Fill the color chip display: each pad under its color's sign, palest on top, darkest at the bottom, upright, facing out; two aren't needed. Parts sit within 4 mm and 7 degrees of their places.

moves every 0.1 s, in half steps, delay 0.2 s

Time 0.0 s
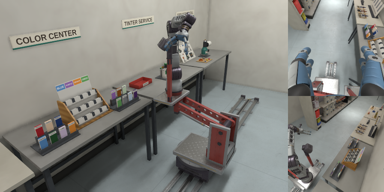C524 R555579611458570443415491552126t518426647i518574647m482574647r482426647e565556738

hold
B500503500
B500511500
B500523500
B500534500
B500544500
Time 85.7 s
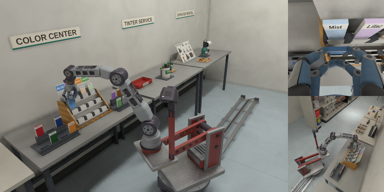C524 R347670633475595519561500579043t519472646i518531646m482505640r482495640e455618598

R505518493
R505522495
R507530495
R507534495
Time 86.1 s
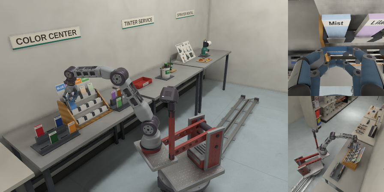C524 R348674632475595518560501580043t519472646i518531646m482505640r482495640e456618598

R505530495
R506524497
R506516497
R502508498
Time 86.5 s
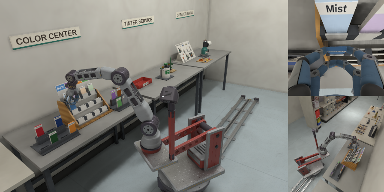C524 R349680631475595518560501580043t519472646i518531646m482505640r482495640e457617598

hold
R500504500
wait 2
Rt500527490i500461485m500483491r500516491
Rt500510497i500486497m500494497r500506497
R500504500500500500500t500499500i500500501m500499500r500500501
Rm500500499r500499500
Ri500500499m500500499
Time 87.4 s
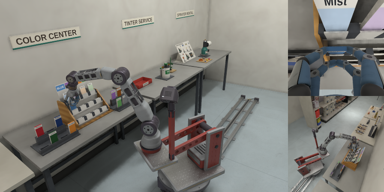C524 R350681630474595519560501580045t519472646i518532646m482506640r482494640e458617597

R502498498t500499500i500500499m500500499r500500499
R504482497t500498500i500502499m500502500r500498500
R509466492t500493500i500506500m500511503r500489503
R528458477502500502500t500492500i500507500m500520505r500480505
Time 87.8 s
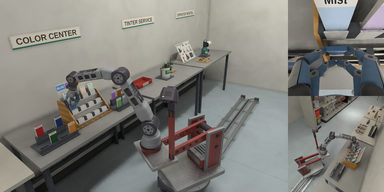C524 R350681630474595519560501580049t519469646i518534646m482507640r482493640e458616597

R548460459t499495500i500504500m500522505r500478505
R561464441505500505500t499499500i500501500m500517503r500483503
R560478427508500509500t500502500i500498500r500490501
R550496412508500513500t500503500m500505501
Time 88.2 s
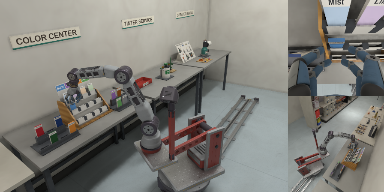C524 R357673624473594520560500580062t519462646i518540646m482527645r482473646e469612593

R533522407510502512500t500502500i500497500r500497500
R516540406510502512500i500497500
R506552408511500514500i500497500m500501500
R499558413510500512500
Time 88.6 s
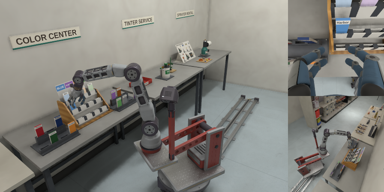C524 R366674606465590527561500579057t518465646i518538646m482534646r482466646e483608586

R494560418508500511500
R491558426505500507500
R494552440503500506500
R493542461
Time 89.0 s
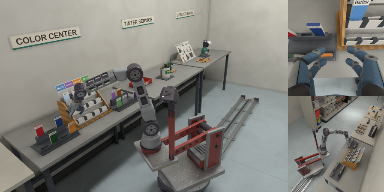C524 R366686587457584533561500579055t518465646i518536646m482535646r482465646e481608582

R494530479
R496518490
R497506496
R498502500
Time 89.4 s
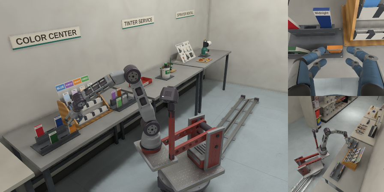C524 R364694580456583534561500579055t518465646i518536646m482535646r482465646e478609580

hold
hold
R500500500
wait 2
R496510501
R490520504
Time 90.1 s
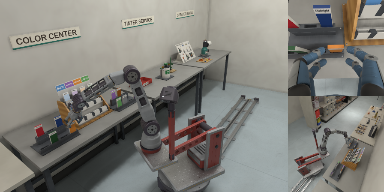C524 R364695580456583534561500579055t518465646i518536646m482535646r482465646e478609580

R489526508
R491524508
R495520505
R496514503
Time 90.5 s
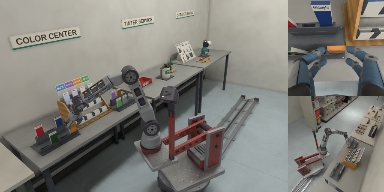C524 R362699581456583534561500579055t518465646i518536646m482535646r482465646e475610579

R498508502
hold
hold
hold
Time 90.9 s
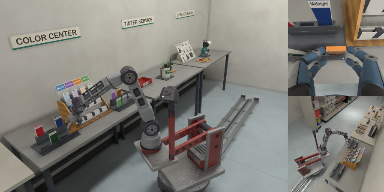C524 R362701581456583534561500579055t518465646i518536646m482535646r482465646e473610579

Rt500503500i500497500m500497500r500503500
Rt500507500i500493500m500493500r500506500
Rt500510500i500490500m500490500r500510500
Rt500511500i500489500m500489500r500511500
R500500500500500498500t500499500i500501500m500489500r500511500
R500500500t500512496i500482495m500486495r500513496
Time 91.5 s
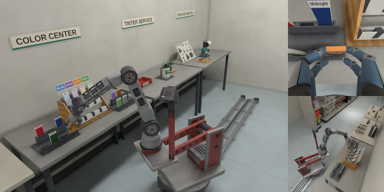C524 R362701581456583534561500579046t518470647i518532647m482527647r482472646e473610579

Rt500525491i500464486m500472487r500527488
R500496500t500535485i500452476m500465478r500535479
R500478500t500533485i500453477m500475485r500526485
R498458502t500536484i500450475m500478488r500522487
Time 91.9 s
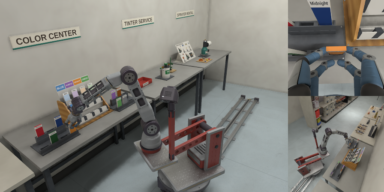C524 R362701581457584534561500579044t518471647i518531646m482505639r482494640e473610579

R489444520m500479488
R481438544498500498500
R486440571497500496500
R499446589497500496500
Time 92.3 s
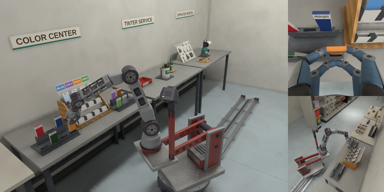C524 R360692584457584534561500579043t518472646i518531646m482504639r482494640e475610580

R511456600495500495500
R520462604494500491500
R524466605494500489500
R526468603492500489500
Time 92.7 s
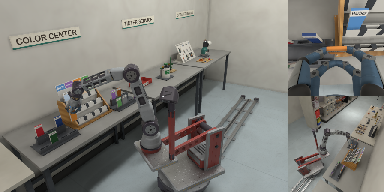C524 R361680606461587530561500579043t518472646i518531646m482504639r482494640e479609587

R526470603492500489500
R526468605492500489500
R526468605492502489500
R526470603492502491500
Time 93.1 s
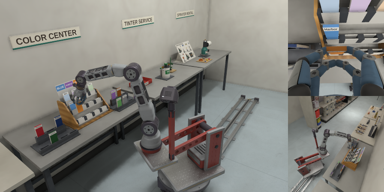C524 R367674628468592524561500579043t518472646i518531646m482504639r482494640e479609592

R526472603494500491500
R524476603497500492500
R517486597497500494500
R508500584
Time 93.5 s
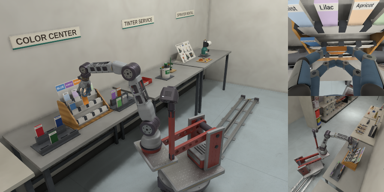C524 R372668648474594520561500579043t518472646i518531646m482504639r482494640e476610597

R498512559500500498500
R492518534
R491514516
R495508507
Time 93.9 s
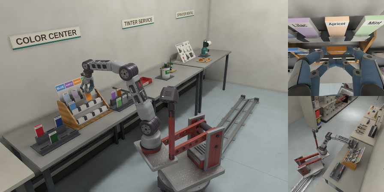C524 R373669664476595518561500579043t518472646i518531646m482504639r482494640e471612605

hold
hold
hold
hold
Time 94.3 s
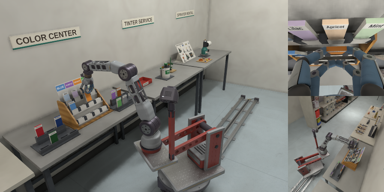C524 R372670665476595519561500579043t518472646i518531646m482504639r482494640e470613606

hold
R502504498502500500500
R505510495502500502500
R505516493
R505522495
R505530495
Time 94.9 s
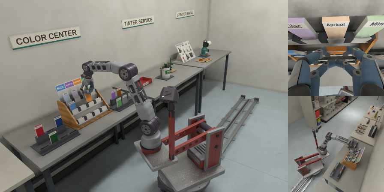C524 R373672664475595520561500579043t518472646i518531646m482504639r482494640e471613605

R507534495
R507530495
R505524495
R504516497
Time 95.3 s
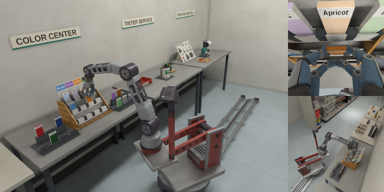C524 R374679663475595520561500579043t518472646i518531646m482504639r482494640e472612604

R502510498
hold
hold
Rt500527490i500460484m500483491r500517491
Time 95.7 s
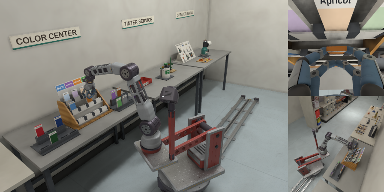C524 R375681663475595520561500579043t518472646i518531646m482504639r482494640e473612604

R500504500t500510498i500485497m500494497r500506497
R500504500500500500500t500499500i500500501m500499500r500501500
Rm500501500r500500499
R502504500502500500500i500500499r500500499
R502500500t500500499i500500499m500500499r500500499
R505484495t500498500i500502499m500502500r500498500
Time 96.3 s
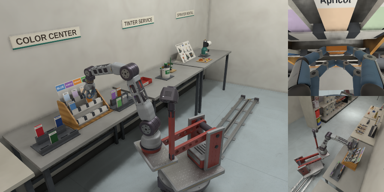C524 R375681663474594521561499579048t518470646i518534647m482506640r482492640e473612604

R513470492t500493500i500506500m500511503r500489503
R535466482500500502500t500492500i500507500m500520505r500480505
R558472474501500504500t500495500i500505500m500523505r500479505
R582482480505500507500t500499500i500501500m500518503r500484503
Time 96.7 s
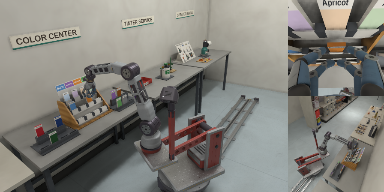C524 R377677661474594521561499579056t518466646i518537646m482512642r482486642e475611603

R594498494508500511500t500502501i500498500m500511502r500491502
R599512507511500514500i500497500r500495501
R597522520513502516500t500502500i500497500
R595530530515502518500i500497500
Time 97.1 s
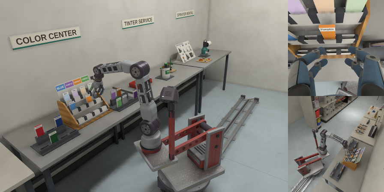C524 R395675659468591525561500579060t518464647i518539646m482533646r482467646e492606594

R591536535516500520500i500497500m500501500r500499500
R590538537516500520500
R588538538516500520500
R584536538513500516500
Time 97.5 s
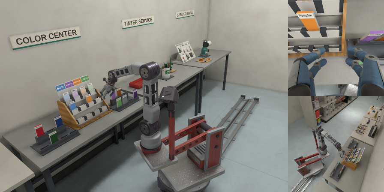C524 R417682667454581536562500579055t518465646i518536646m482535646r482466647e510606580

R582536539512500512500
R573534534510500508500
R562532530505500505500
R541528523
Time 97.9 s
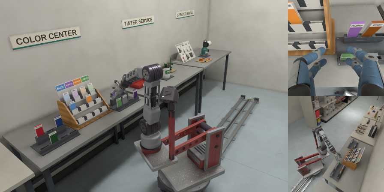C524 R434690675446573543562500579054t518465646i518535646m482535646r482465647e512607573

R523524516502500500500
R510516508
R505510505500500500500
hold
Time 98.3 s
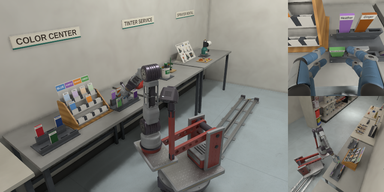C524 R440694678445572543562500579054t518465646i518535646m482535646r482465647e510606575

hold
hold
hold
hold
R494510503
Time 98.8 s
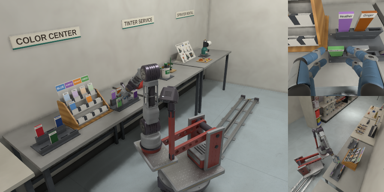C524 R440695679445572543562500579054t518465646i518535646m482535646r482465647e509606575

R491520506
R491526506
R491524506
R493520505
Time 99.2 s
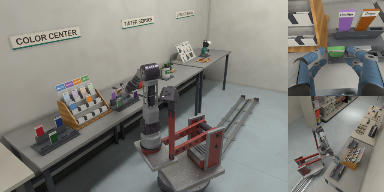C524 R439698680445572543562500579054t518465646i518535646m482535646r482465647e508606578

R494514503
R498508500
hold
hold
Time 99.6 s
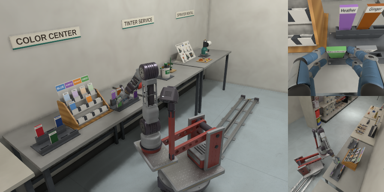C524 R438702681445572543562500579054t518465646i518535646m482535646r482465647e506606581

hold
Rt500503500i500497500m500497500r500503500
Rt500507500i500493500m500493500r500507500
R500500500500500498500t500510500i500490500m500490500r500510500
Rt500511500i500493500m500489500r500511500
Rt500501500i500499500
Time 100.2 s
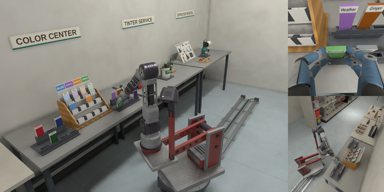C524 R438702681445572543562500579047t518469647i518532647m482531647r482469647e506606582

R500500500t500512496i500480494m500486495r500515495
Rt500524490i500462485m500472486r500529486
R500496500498500498500t500533485i500451476m500464478r500536478
R500480500m500475485r500525485
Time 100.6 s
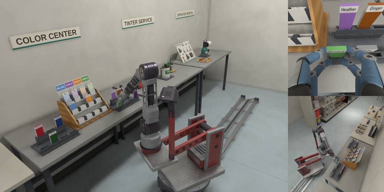C524 R438702681446572543562499579045t518471647i518532647m482516644r482484644e506606582

R498462500t500535485i500450475m500478489r500521488
R483446507m500479489
R466436512
R443434510497500496500
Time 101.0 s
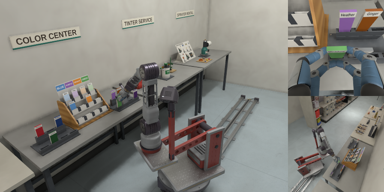C524 R437697681446573542562500579043t518473646i518532646m482505639r482495639e507606580

R425436503495500493500
R416438496492500489500
R413438489490500488500
R412442483487500486500
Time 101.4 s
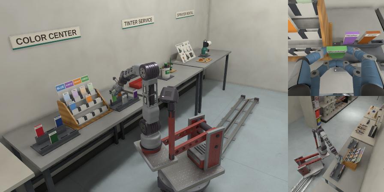C524 R422681682450577540561499579043t518473646i518532646m482505639r482495639e506606583

R411446481487500486500
R408454485487500486500
R405466492490500488500
R412488505492500491500
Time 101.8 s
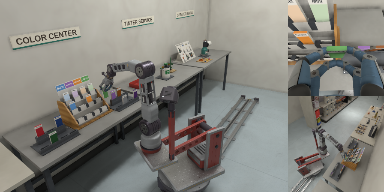C524 R405671678458584533561500579043t518473646i518532646m482505639r482495639e500606590

R425506515
R448516519498500498500
R470516515
R486510511
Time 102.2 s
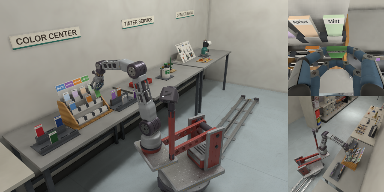C524 R387670680464588529562500579043t518473646i518532646m482505639r482495639e484609603

R493504505
R498502502500500502500
R500502500
hold
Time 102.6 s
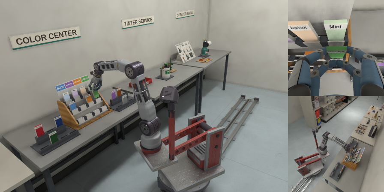C524 R385671681463588529562500579043t518473646i518532646m482505639r482495639e482609604

hold
hold
R502504498
R501510496
R503516495502500502500
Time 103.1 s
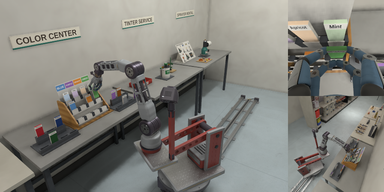C524 R385672681463588529562500579043t518473646i518532646m482505639r482495639e482609604

R506522497
R507528495500500500500
R505532495
R505530495
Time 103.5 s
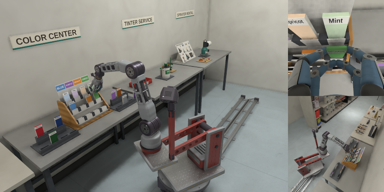C524 R386676680462588530562500579043t518473646i518532646m482505639r482495639e483609603

R506524497
R504516497
R502508498
R502504498
